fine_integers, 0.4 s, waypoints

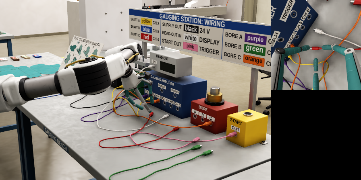R 742 -79 902, 54 17 -82, -79 -24 -57, 44, tips 0 -28 200, 25 14 200, -25 14 200. Base. Camera 61 -1521 1447, 38 88 -28, 92 -40 -1
74153,-7919,90195,-21008,15555,-4804,4395,0,-2817,19964,2466,1414,19985,-2474,1423,19961,0,0,0

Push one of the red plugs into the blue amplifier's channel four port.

74543,-8431,90190,-22655,12365,-3904,4395,0,-2837,19968,2453,1394,19985,-2425,1473,19956,-16,14,-1
